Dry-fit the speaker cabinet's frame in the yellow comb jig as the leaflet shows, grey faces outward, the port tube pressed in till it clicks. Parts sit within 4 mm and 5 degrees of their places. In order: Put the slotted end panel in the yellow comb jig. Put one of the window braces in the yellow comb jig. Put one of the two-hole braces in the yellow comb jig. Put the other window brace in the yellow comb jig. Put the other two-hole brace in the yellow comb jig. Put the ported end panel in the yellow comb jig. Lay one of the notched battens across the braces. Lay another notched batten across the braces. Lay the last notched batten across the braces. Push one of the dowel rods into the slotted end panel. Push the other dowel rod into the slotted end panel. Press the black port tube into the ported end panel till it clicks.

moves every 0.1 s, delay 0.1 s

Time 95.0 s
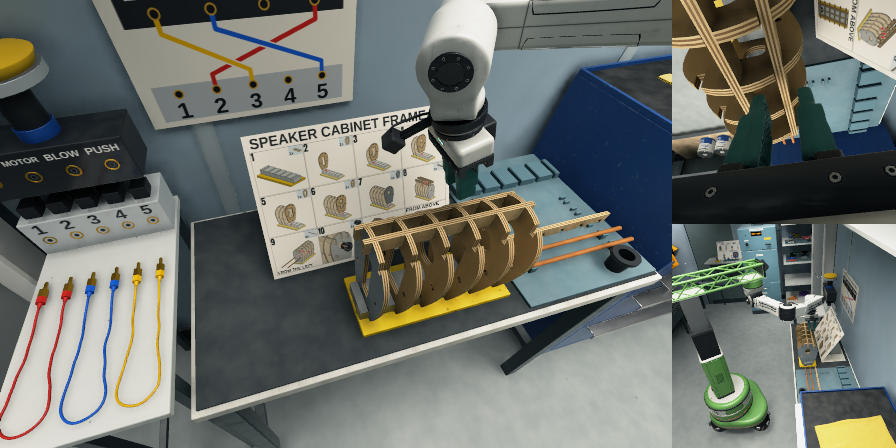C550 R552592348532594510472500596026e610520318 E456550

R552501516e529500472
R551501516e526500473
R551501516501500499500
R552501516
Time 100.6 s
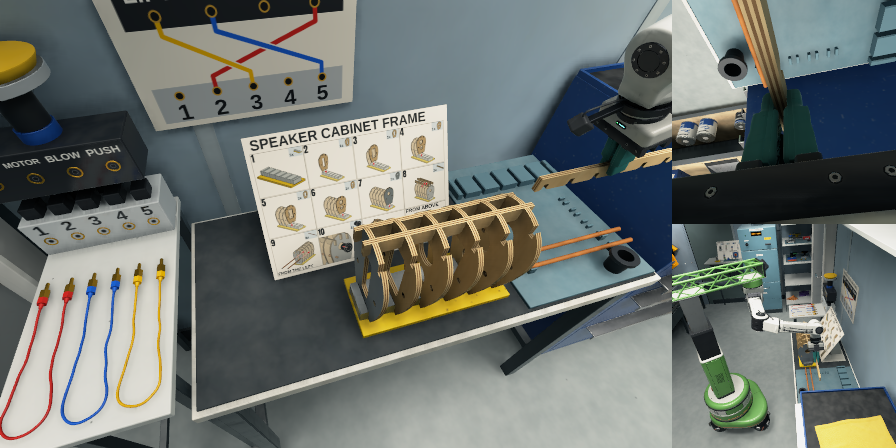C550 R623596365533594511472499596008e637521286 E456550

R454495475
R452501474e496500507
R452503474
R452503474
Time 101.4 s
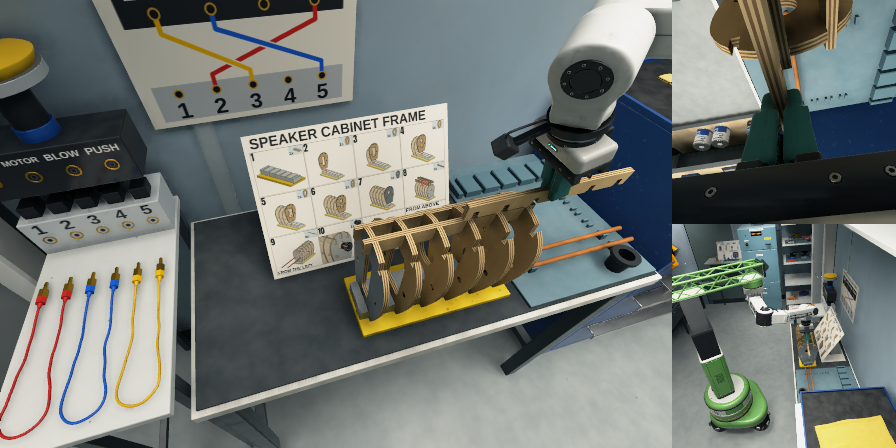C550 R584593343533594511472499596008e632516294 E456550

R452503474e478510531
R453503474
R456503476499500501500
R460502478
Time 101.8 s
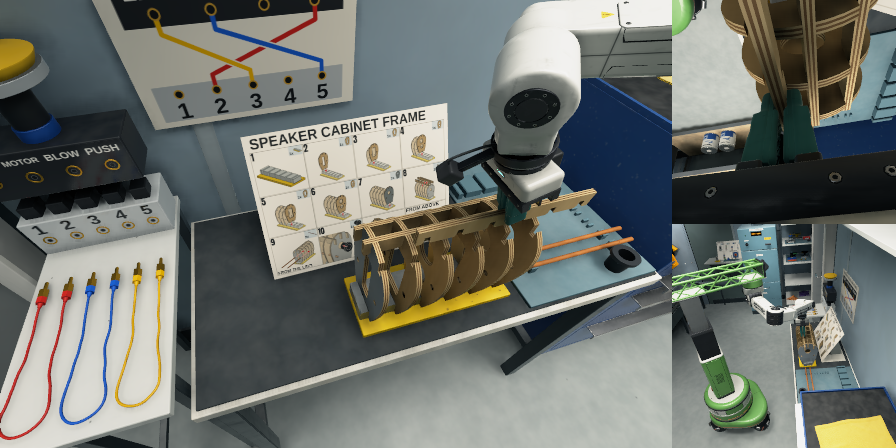C550 R564594332533594510472499596008e623520307 E456550

R471501484
R482501490
R492501495
hold
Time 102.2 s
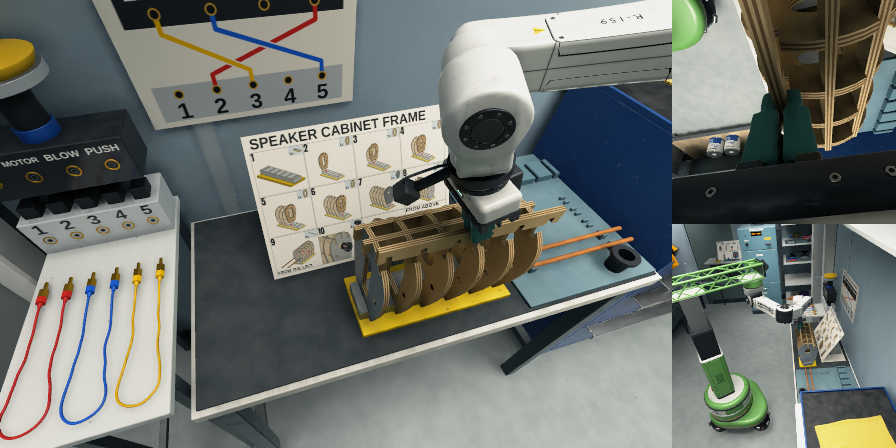C550 R551595325533594510472500596008e613522316 E456550

hold
hold
R500506500
R501513500
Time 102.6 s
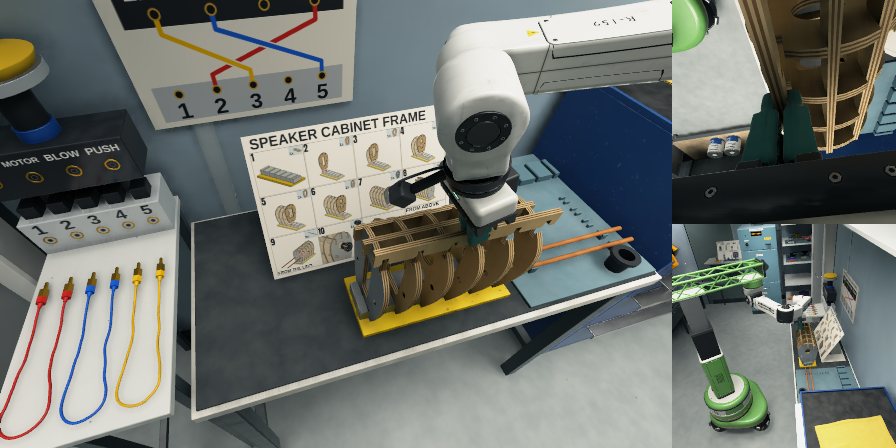C550 R551596324533594510472500596008e612523317 E456550

R501515500
R500514500
R499510501
R499505502
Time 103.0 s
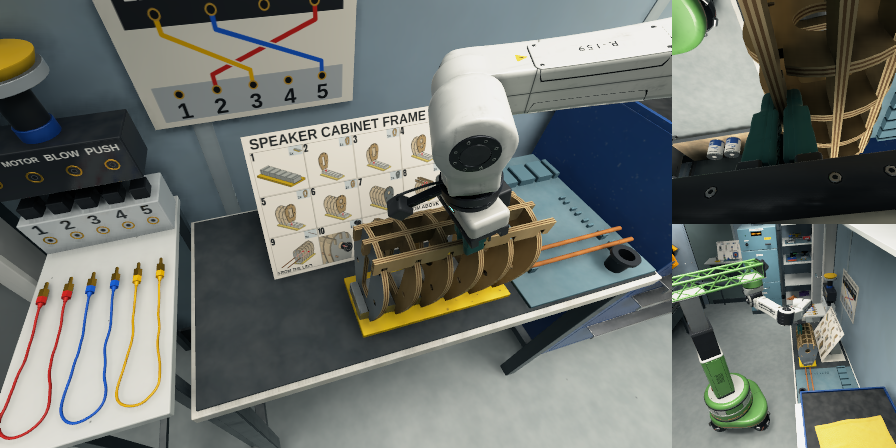C550 R551602324533594510472500596008e612526317 E456550

R499501503
R499500503
R500501502
R500502501
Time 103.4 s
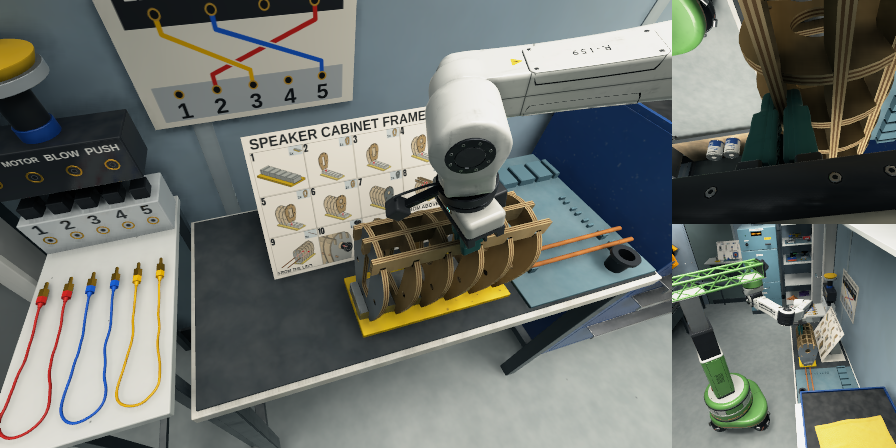C550 R551603325533594509472500596008e611527317 E456550

R500504500
R500507500e500507501
R500509499
R500510499
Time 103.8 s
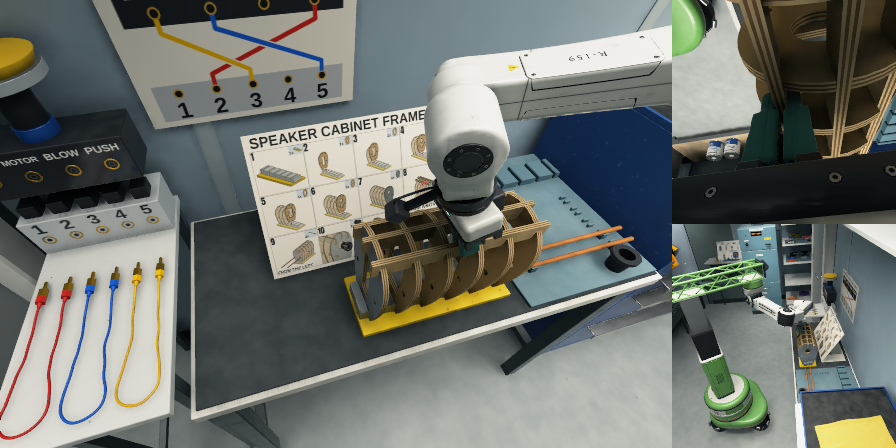C550 R551604325533594509472500596008e611528318 E456550

R500506499
hold
R500500500500500500500
hold
R500500500500500500518
hold
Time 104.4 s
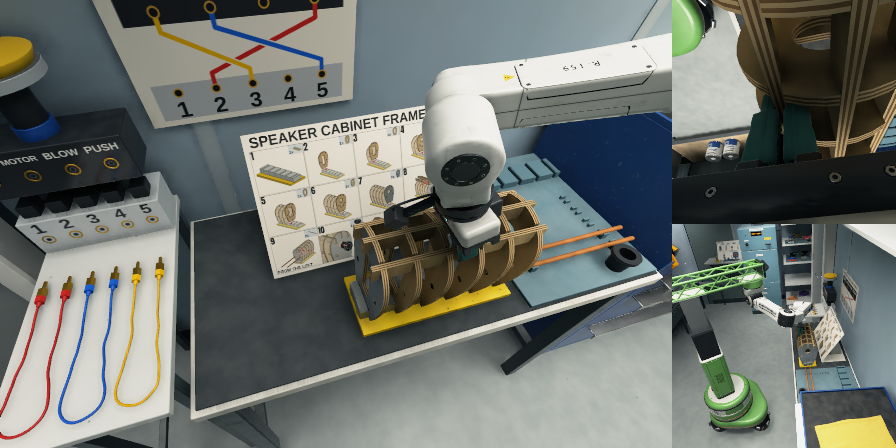C550 R551607325533594510471500596008e611529318 E456550

hold
hold
hold
hold
hold
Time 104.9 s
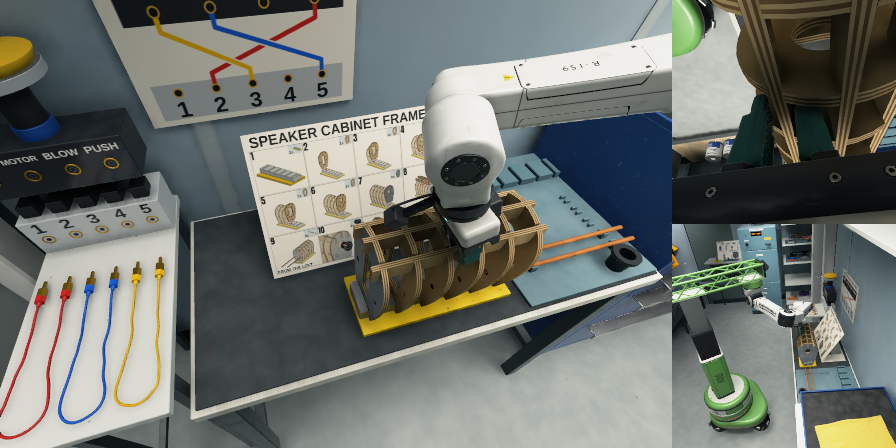C550 R551607325533594510471500596026e611529318 E456550

hold
hold
hold
R500493500
R500484500
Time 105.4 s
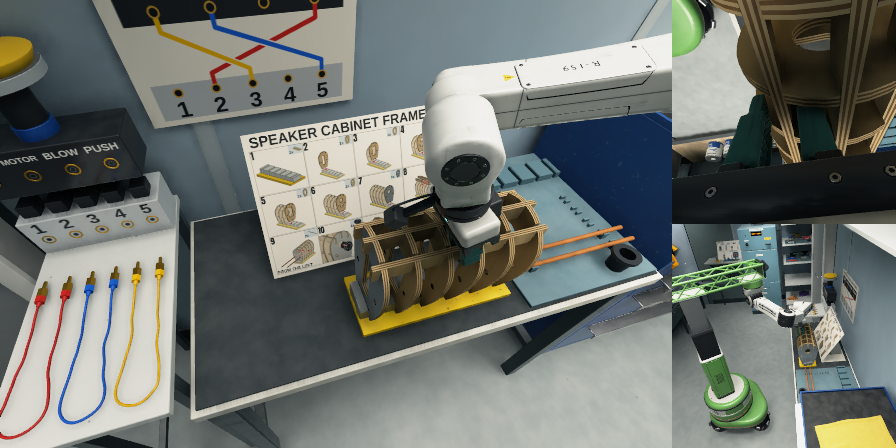C550 R551606325533594510471500596026e611529318 E456550

R501470500
R504462501500500501496e508477492
R520469506502500503500e527481475
R538483511504499506500
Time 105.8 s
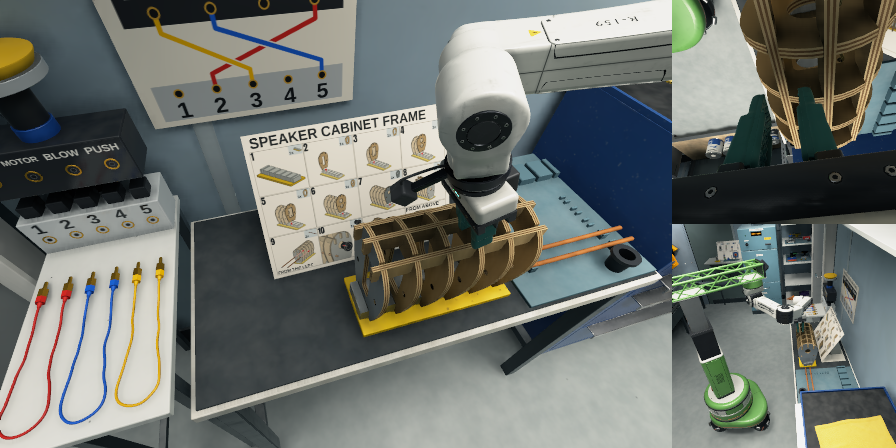C550 R552594326532594510471499596026e613523316 E456550

R549494514504499508500
R551498516505499508500
R551500516505499508500
R551500515505499508500
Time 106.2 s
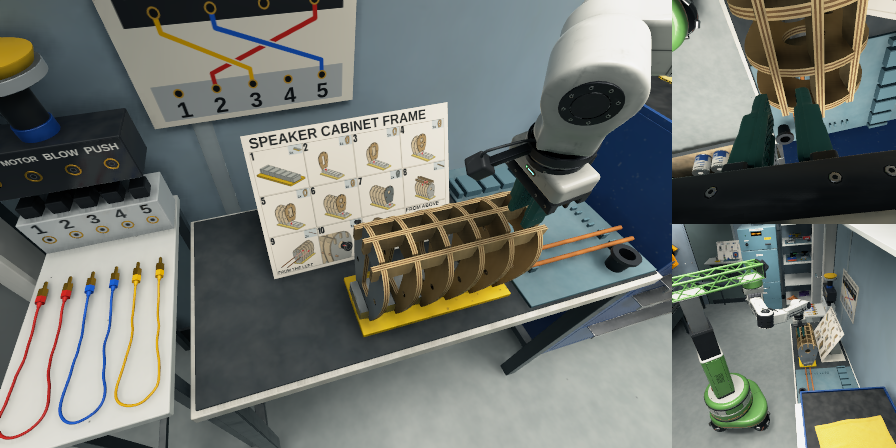C550 R572591332521596517471490595022e633519293 E456550

R552500515505499508500
R552500516505499508500e520515442
R551500515505499509500
R550500515505499509500
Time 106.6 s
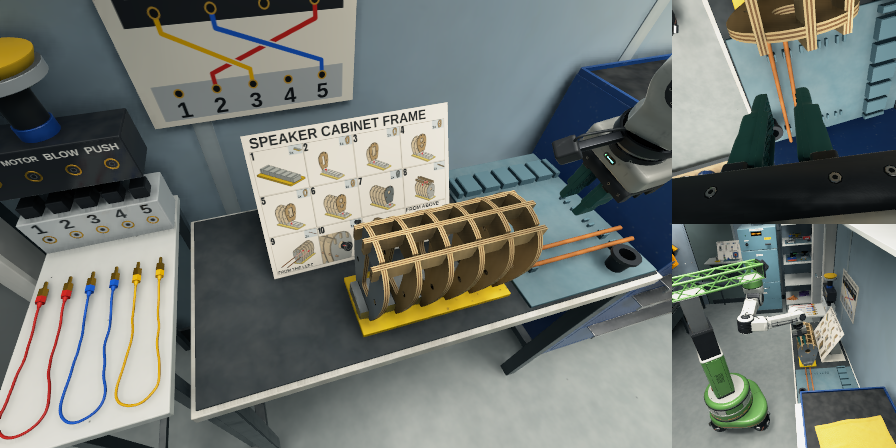C550 R594592339508597523471480594022e644523267 E456550

R551502515505498508500
R549507514505498508500
R541521512505499507500
R529536509504500506500
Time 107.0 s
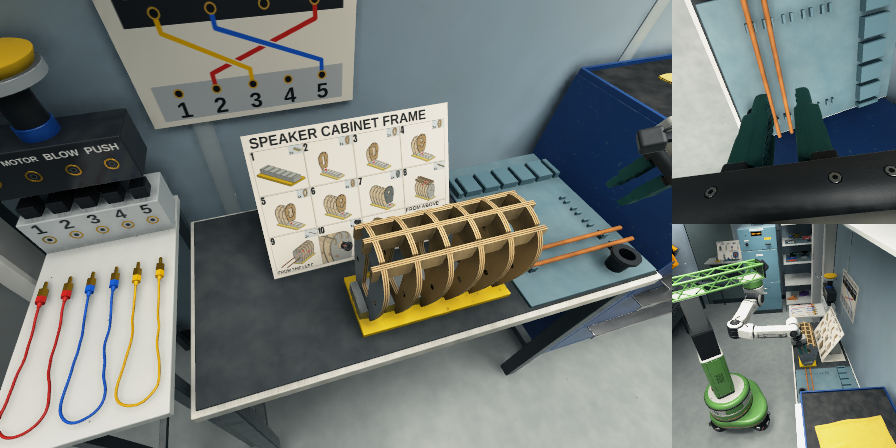C550 R615594345495595530472470591022e647531251 E456550

R512547504
R497551499501500501500
R489553497e494532499
R487552496e492534500
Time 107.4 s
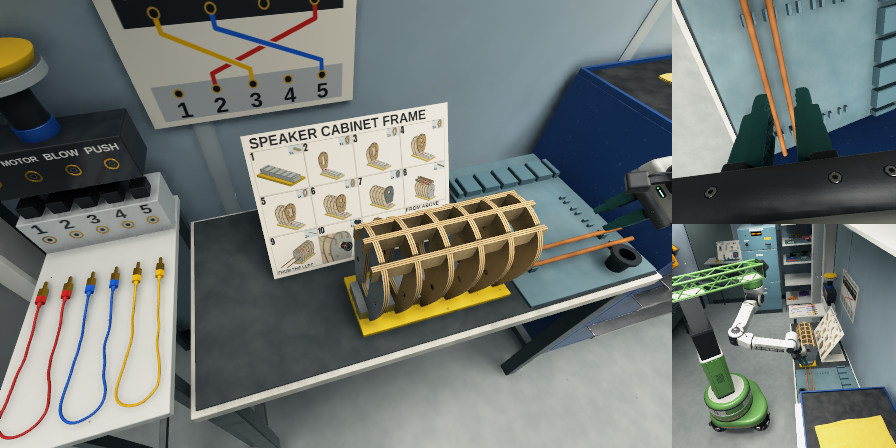C550 R619614346490594532474466590022e646545248 E456550

R487549497
R489545497
R492533497
R495520498
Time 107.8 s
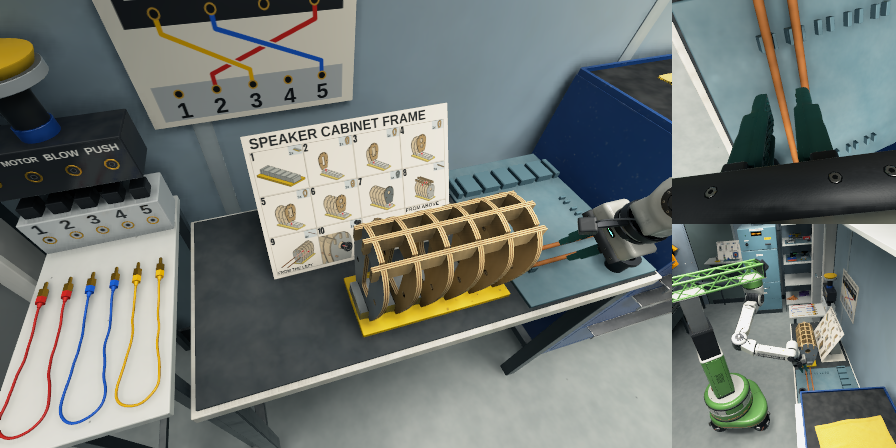C550 R614635345490594532474466590022e642558249 E456550

R498509499
hold
hold
hold
R499505502
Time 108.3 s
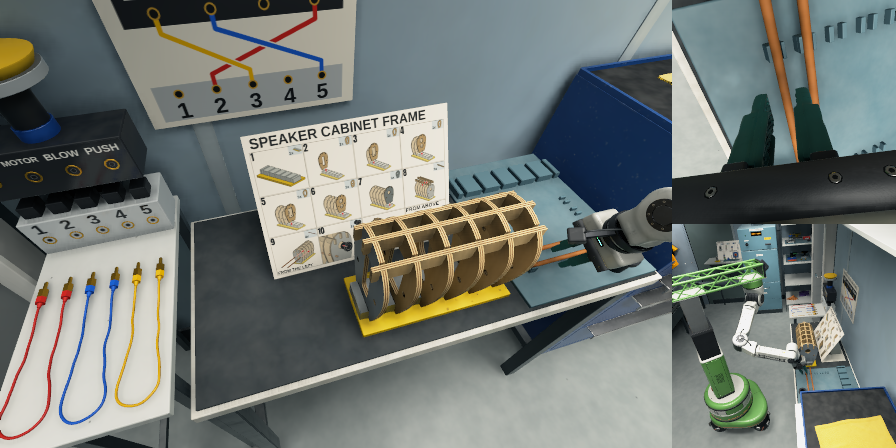C550 R614638345490594532474466590022e641561249 E456550

R498512504
R497519506500499500500
R498523507
R498521507
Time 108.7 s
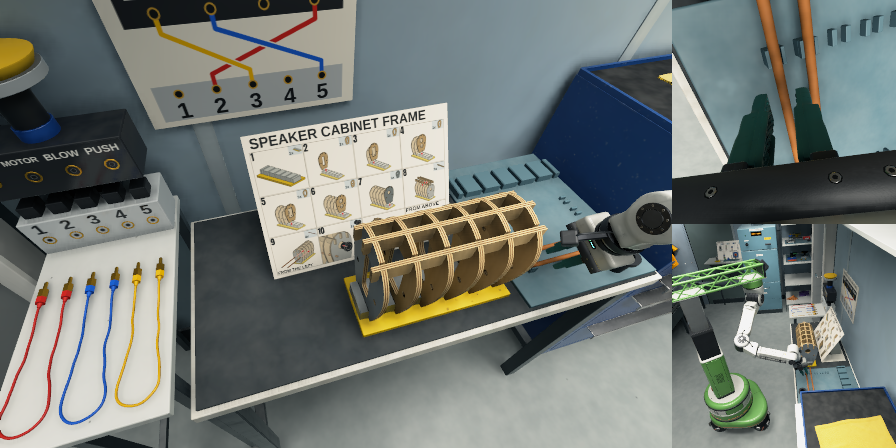C550 R613643346490594532473466590022e640563251 E456550

R498515505
R499508502
Re498505499
hold
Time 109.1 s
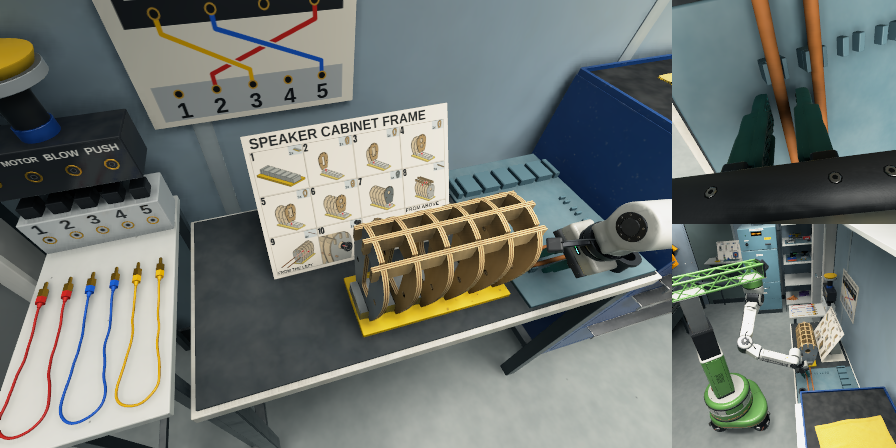C550 R612650348490594532473466590022e638567254 E456550

R500499500500500500478
hold
hold
hold
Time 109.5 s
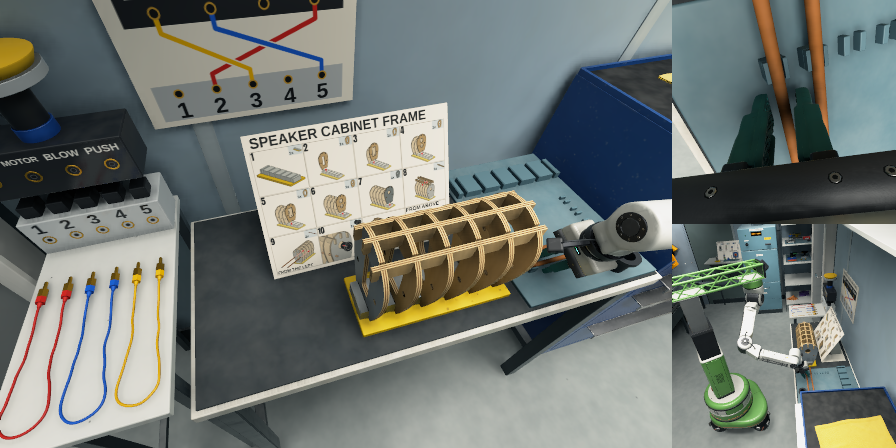C550 R612650348490594532473466590022e638568254 E456550

hold
R500500500
hold
hold
R500493500
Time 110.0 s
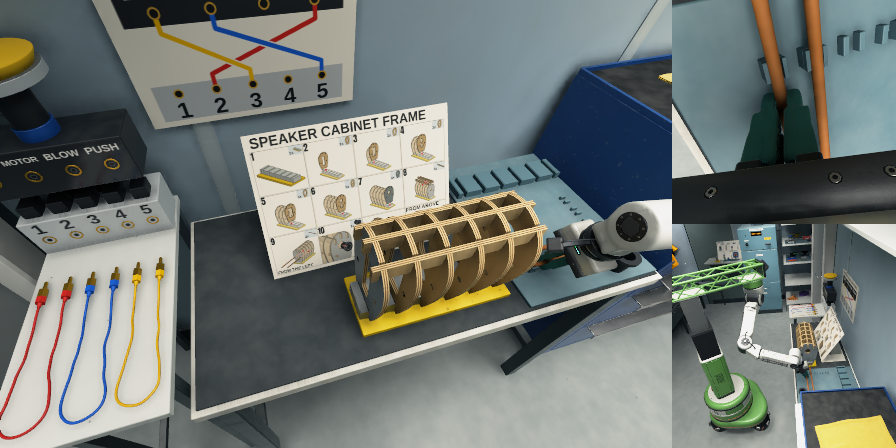C550 R612650349490594532473466590009e638568254 E456550

R500484500
R501472499
R501463496
R505464484
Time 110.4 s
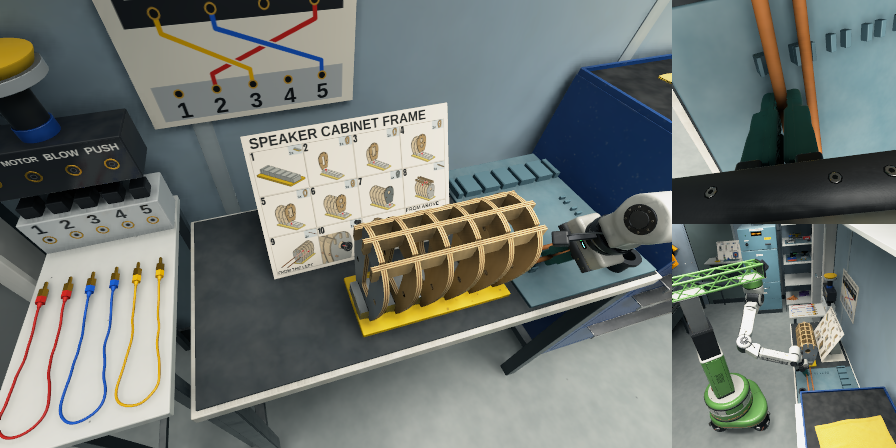C550 R612643348490594532473466590009e640564253 E456550

R508471470e507484466
R505482458
R497490454500500500500
R477496463
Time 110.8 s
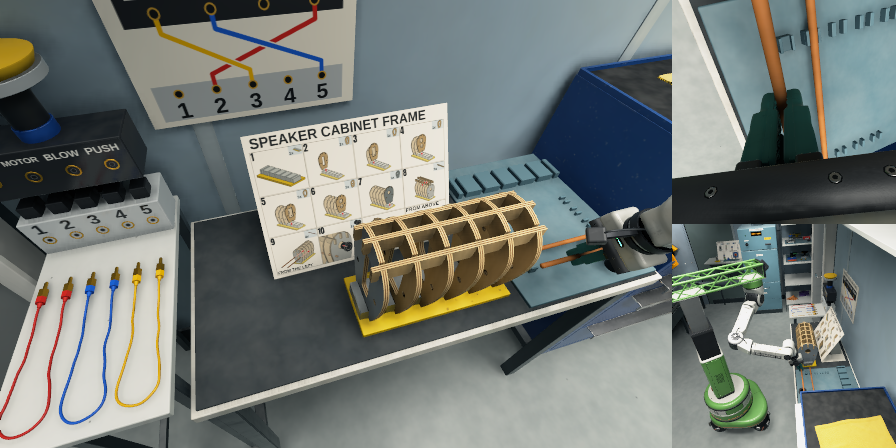C550 R615631337491594533473466590009e643556241 E456550

R458499475e497505487
R448500483e496513500
R446500485
R446500485
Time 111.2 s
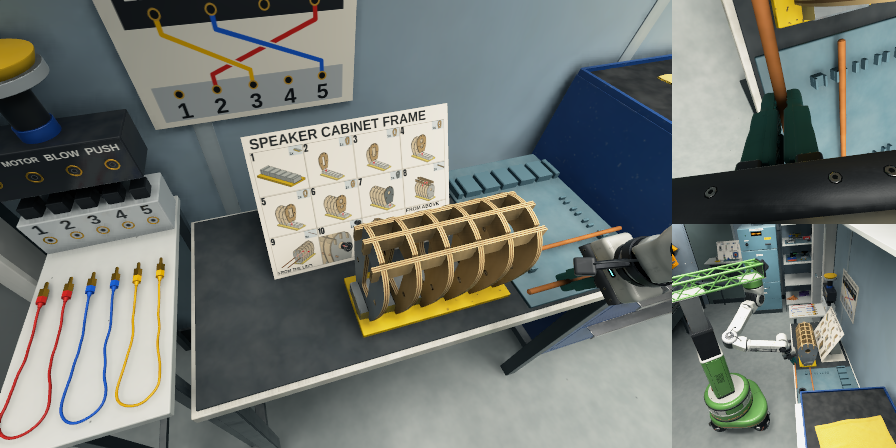C550 R600630324491594533473466590009e642558233 E456550

R447500485e494520513
R446500485500500501500e491526515
R447500485e488528520
R447499485e486530524
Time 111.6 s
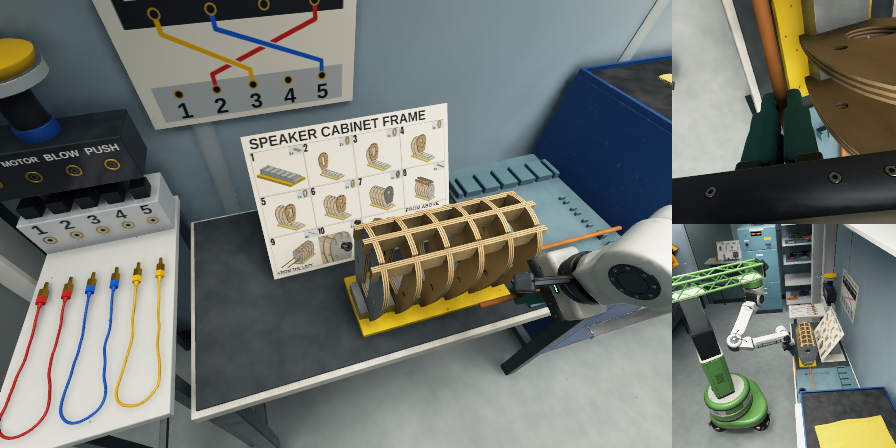C550 R577630317490594533473466590009e639566238 E456550

R447499485e482533528
R446500485e477536531
R446500484e471538532
R447500484e466538532
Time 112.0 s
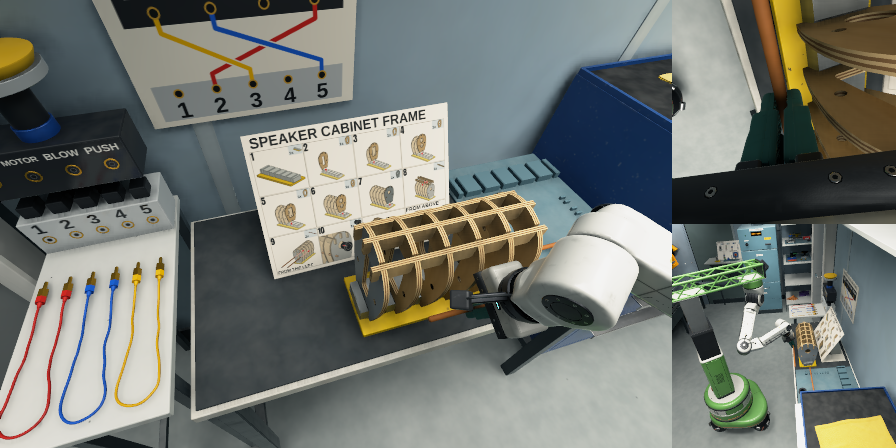C550 R554630311490594533473466590009e631580249 E456550

R447500485e464532541
R447500485e463522554
R447500484499500500500e459515562
R447500484e452512562
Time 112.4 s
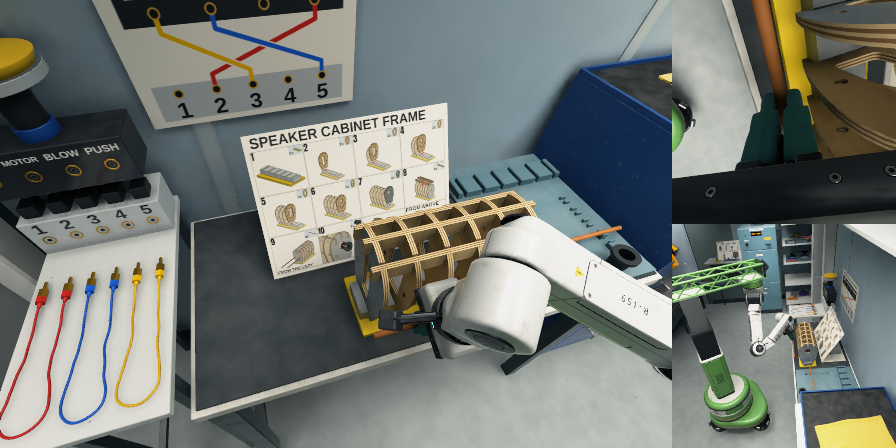C550 R531630304491594533473466590009e616594267 E456550

R447500484e445510557
R447500485e440507551
R446500484e436503545
R446500484e433499539
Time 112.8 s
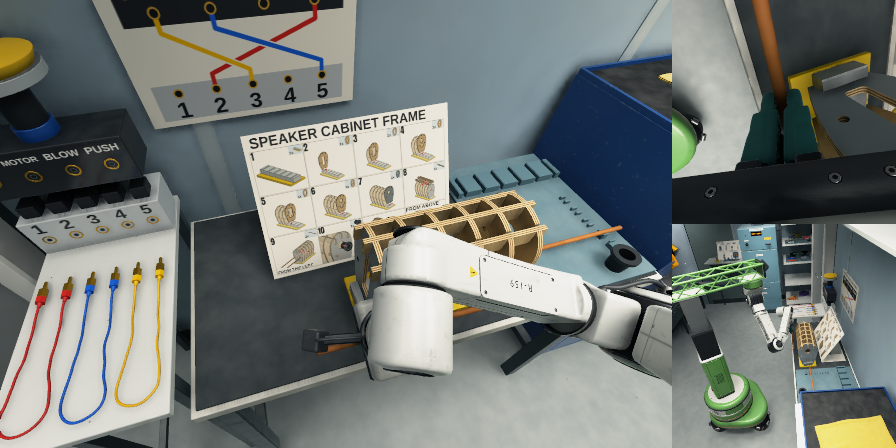C550 R509630298491594533474466590009e593598292 E456550

R447500484e432495535
R448500484e432490531
R447500483e432484527
R447500484e432478522
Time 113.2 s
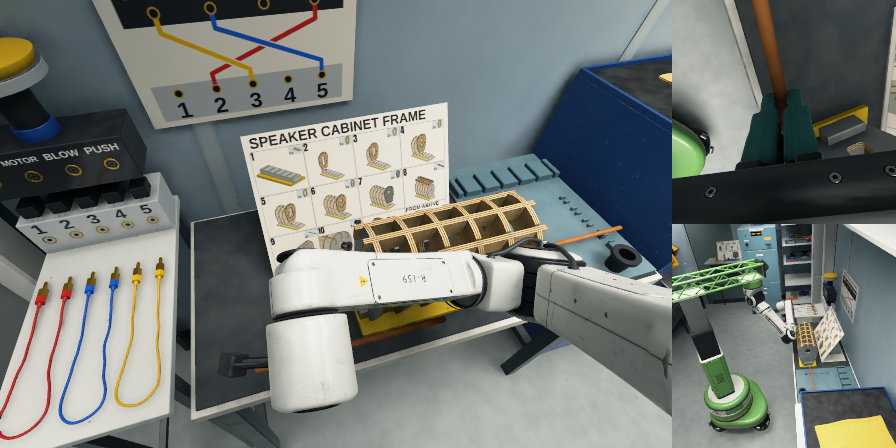C550 R486630291491594533474466590009e564596307 E456550

R448500486e435473519
R452499496e445470516
R459499509e459467516
R472499526e479461522
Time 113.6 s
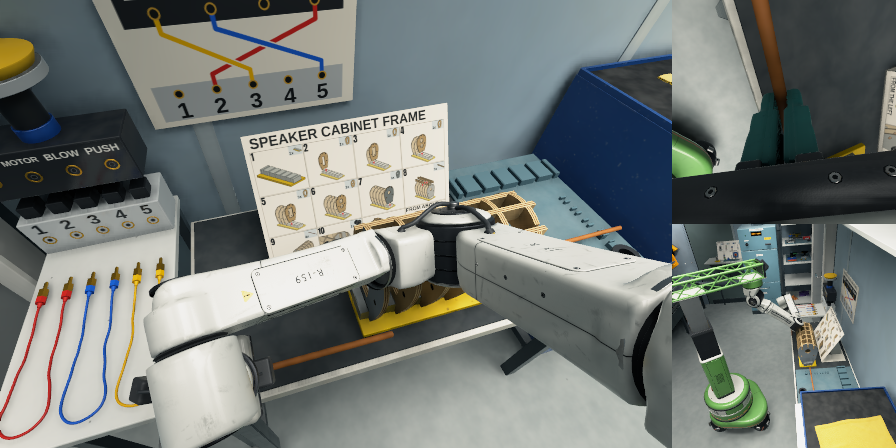C550 R464631285491594533474465590009e536586315 E456550

R485500539e496458526
R492499547e509468522
R494499547
R494499545
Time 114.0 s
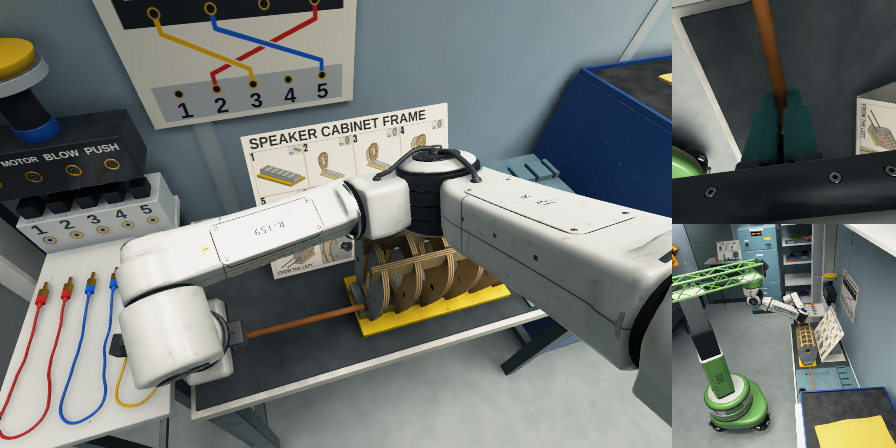C550 R455630300490594533474465590009e532571324 E456550

R494499542
R495500532
R497500521
R498499510
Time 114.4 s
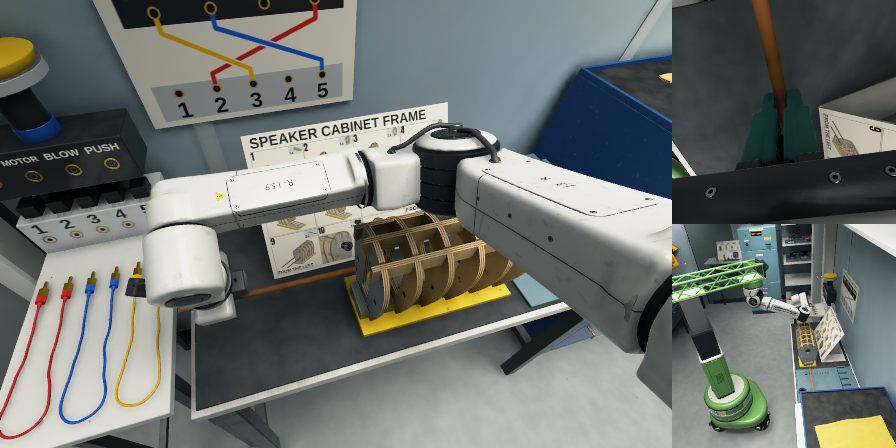C550 R452630317490594533474466590009e535566327 E456550

hold
hold
hold
hold
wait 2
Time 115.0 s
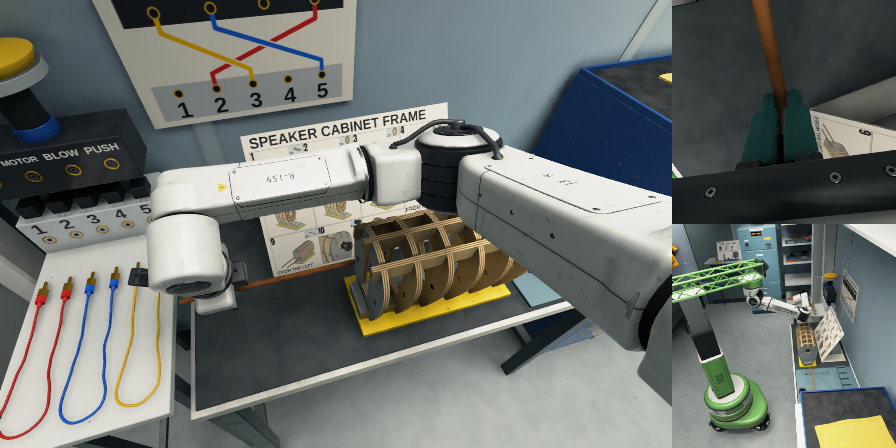C550 R452630319490594533474466590009e536566327 E456550

R501500499
hold
R500500500
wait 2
R502498501
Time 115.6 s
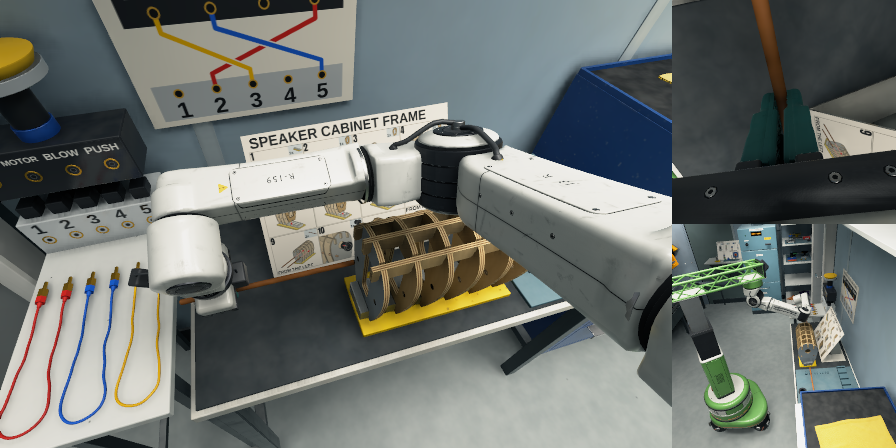C550 R452630319490594533474466590009e536566327 E456550

R504497502
R505497503
R505498503500500499500
R505499502
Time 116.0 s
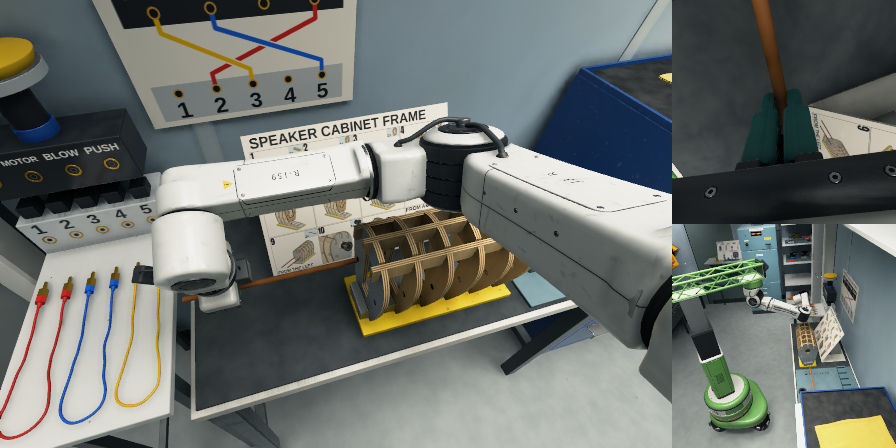C550 R453629320490594533474466590009e537565328 E456550

R505500501
hold
hold
hold
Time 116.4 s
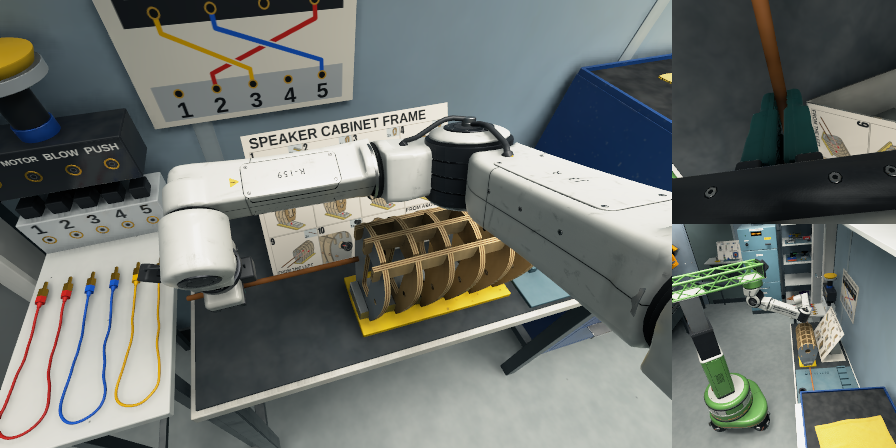C550 R455629321490594533473466590009e539565328 E456550

R506499501
R512499503
R521499506
R526499508
